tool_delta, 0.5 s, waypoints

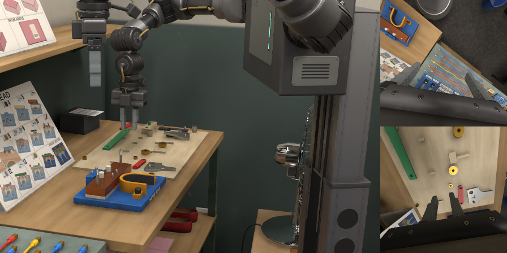R -187 544 1864, -1 100 -2, 97 0 -24, 28. L -194 243 1210, 0 100 0, 16 0 -99, 110. Base. Camera 665, 1 28 96, 100 -3 0

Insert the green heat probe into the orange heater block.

R705478507500501500500 L500500500 B500500500
